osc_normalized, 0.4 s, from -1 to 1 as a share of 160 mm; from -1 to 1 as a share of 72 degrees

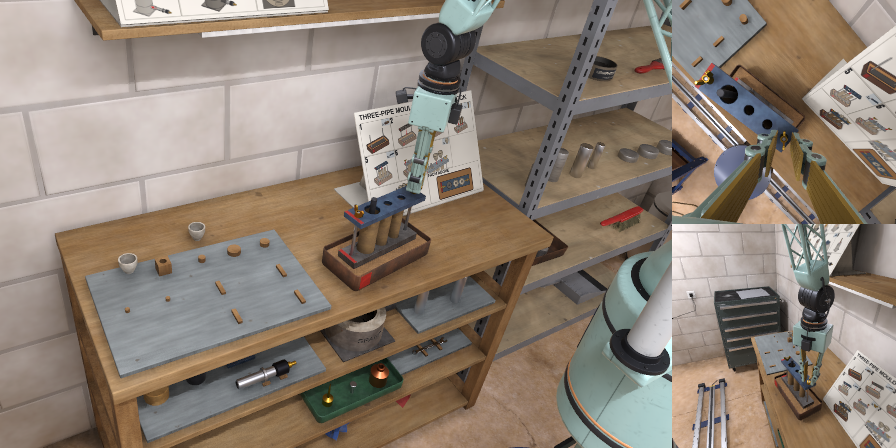R 615 153 206, 0 0 -100, 64 -77 0, 26. Camera -273 1015 947, 65 -47 -59, -51 -85 11

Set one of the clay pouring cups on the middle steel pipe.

[0.000, 0.000, 0.050, 0.000, 0.000, 0.000, 0.30]
